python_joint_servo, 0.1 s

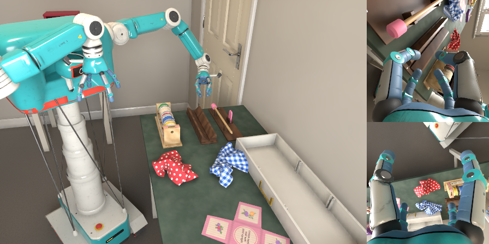R joints 93 24 -56 101 97 -106 6, 354 -3 334, 0 0 -100, 0 100 0, 126, tips 0 -73 123, 72 0 123, 0 72 123, -72 0 123. L joints 10 99 -71 75 23 61 -101, 308 604 107, 60 -59 -54, 73 11 68, 38, tips 0 26 123, 26 0 123, 0 -25 123, -25 0 123. Torso joints 478. Base. Camera 1126 -378 739, -59 60 -54, 70 71 2
right.servo_j([1.618, 0.423, -0.977, 1.757, 1.696, -1.850, 0.111])
right.gripper.move(0.126)
right.move_thumb(0.000, -0.073, 0.123)
right.move_index(0.072, 0.000, 0.123)
right.move_middle(0.000, 0.072, 0.123)
right.move_ring(-0.072, 0.000, 0.123)
left.servo_j([0.173, 1.734, -1.234, 1.313, 0.394, 1.061, -1.758])
left.gripper.move(0.038)
left.move_thumb(0.000, 0.026, 0.123)
left.move_index(0.026, 0.000, 0.123)
left.move_middle(0.000, -0.025, 0.123)
left.move_ring(-0.025, 0.000, 0.123)
torso.move(0.478)
base.move(0.000, 0.000, 0.000)

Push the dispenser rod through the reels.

right.servo_j([1.617, 0.423, -0.979, 1.757, 1.695, -1.850, 0.110])
left.servo_j([0.129, 1.619, -1.243, 1.130, 0.582, 1.193, -1.733])
left.move_thumb(0.000, 0.026, 0.124)
